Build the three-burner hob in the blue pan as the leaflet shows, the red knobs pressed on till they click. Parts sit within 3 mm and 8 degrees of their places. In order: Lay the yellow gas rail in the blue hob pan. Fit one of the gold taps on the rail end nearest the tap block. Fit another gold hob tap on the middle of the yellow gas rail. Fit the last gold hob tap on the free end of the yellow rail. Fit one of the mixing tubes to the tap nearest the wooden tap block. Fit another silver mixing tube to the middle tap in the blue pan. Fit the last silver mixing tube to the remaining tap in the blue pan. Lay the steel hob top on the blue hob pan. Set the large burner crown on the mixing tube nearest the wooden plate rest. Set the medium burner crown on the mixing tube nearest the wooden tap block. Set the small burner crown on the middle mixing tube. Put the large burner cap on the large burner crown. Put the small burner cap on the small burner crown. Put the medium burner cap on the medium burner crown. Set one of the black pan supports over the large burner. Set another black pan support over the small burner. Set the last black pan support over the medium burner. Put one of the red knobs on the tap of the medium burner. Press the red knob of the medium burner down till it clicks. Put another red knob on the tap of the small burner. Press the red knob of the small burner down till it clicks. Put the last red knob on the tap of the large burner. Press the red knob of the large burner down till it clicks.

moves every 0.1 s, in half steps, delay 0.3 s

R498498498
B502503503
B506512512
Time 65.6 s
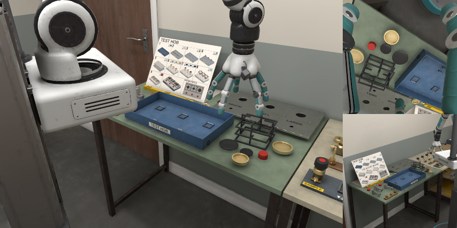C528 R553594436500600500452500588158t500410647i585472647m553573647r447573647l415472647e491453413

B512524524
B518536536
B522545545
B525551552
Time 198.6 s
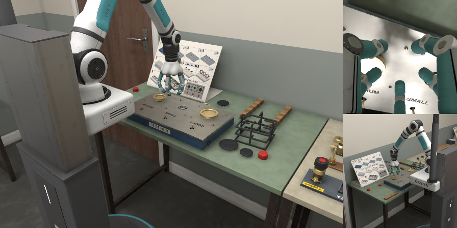C528 R503634554500600500525500403062t500460646i537488646m523531646r477531646l464488646e462496498

R598506501500480498500
R596508501500480500500
R584514501500482500500
R566522498502486498500
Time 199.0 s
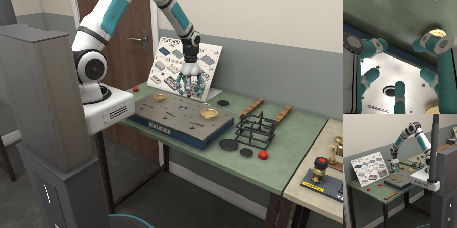C528 R527636554500600499542499409067t500459647i539487647m524533647r476534647l461487647e473503501

R538534499502492498500
R512540498
R500526498
hold
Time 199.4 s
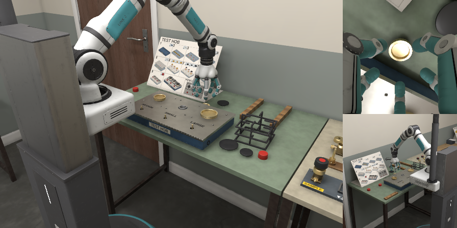C528 R544641555499600500553500415067t500459647i539487647m524534647r476534647l461487647e483512503

hold
hold
hold
hold
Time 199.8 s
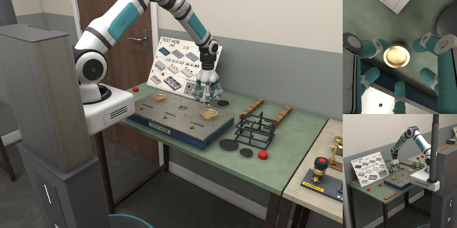C528 R544645555500600500553500415067t500459647i539487647m524534647r476534647l461487647e486516505

R500498500
hold
hold
R498498498
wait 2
R498514500
R498528500
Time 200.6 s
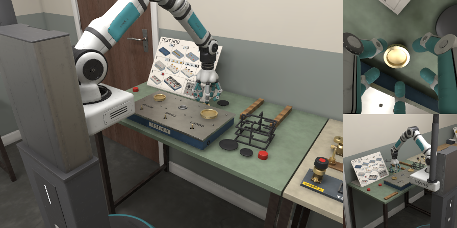C528 R544645555500600500553500415067t500459647i539487647m524534647r476534647l461487647e486516505

R498532498
R500526498
R498526498
R498522498
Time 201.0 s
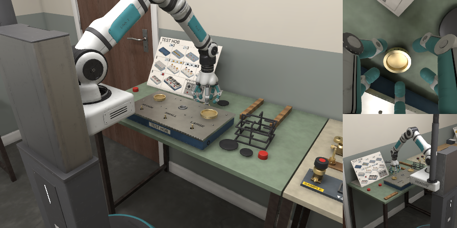C528 R544649555500600500553500415067t500459647i539487647m524534647r476534647l461487647e487518506

R500514498
R500504498
hold
Rt500502500i498500500m499499500r501499500l502501500
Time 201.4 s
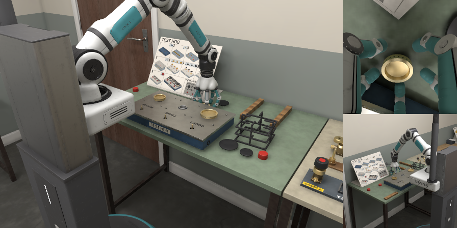C528 R544655555500600500553500415067t500459647i539487647m524534647r476534647l461487647e488521507

Rt500505500i495501500m497496500r503496500l505502500
Rt500505500l505502500
Rt500505500i495502500m497496500r503496500l505502500
Rt500505500i495502500m497496500r503496500l506502500
Rt500505500i495502500m497496500r503496500l506502500
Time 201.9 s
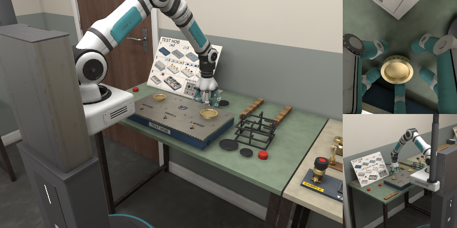C528 R544655555500600500553500415062t500462647i537488647m523531647r477532647l463488647e489521507

Rt500505500i495502500m497496500r499500500l500500499
Rt500505500i495502500m497496500
Rt500505500i495502500m497496500
Rt500505500i495501500m497496500
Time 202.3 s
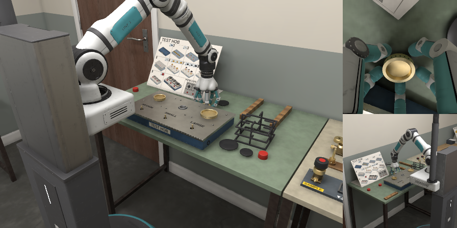C528 R544655555500600500553500415051t500468647i531490647m519527647r480528647l469490647e489521507

Rt500499500i495501500m500500499
Rt500499500i495502500
Ri495502500
Rt500504499i496501498m498497499r503497499l503501499
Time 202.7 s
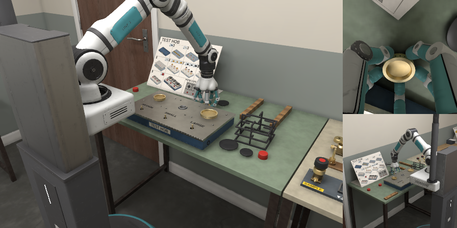C528 R544655555500600500553500415047t500473647i525492647m517524647r478529647l467489646e489521507

Rt500510496i489504494m493489496r508489496l512504496
Rt500515493i481506489m488483491r513482491l520506492
Rt500515492i479507487m487483489r515480489l522507490
Ri480507488m488484490r514481490
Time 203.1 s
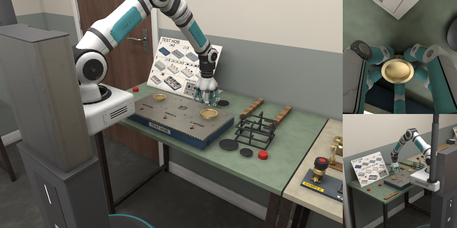C528 R544655555500600500553500415046t500473647i522493647m517523646r478529647l467489646e489521507

hold
Ri482507489
Rr513480490
R500492498
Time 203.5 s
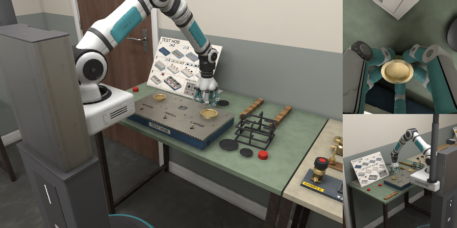C528 R544655555500600500553500415042t500475645i520493645m516521645r480529646l468490646e489521507

R500470498
R496446496
R482434485
R469430475
R449434460m487485491l522506490
R434438448
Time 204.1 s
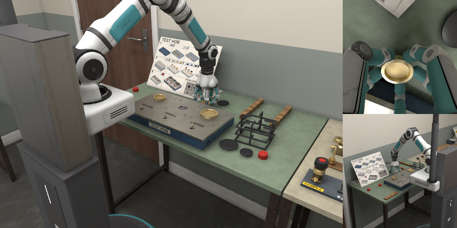C528 R544650555500600500553500415042t500475645i520493645m516521645r480528646l468490646e487518506

R428440442
R428440442
R428442442
R432448444
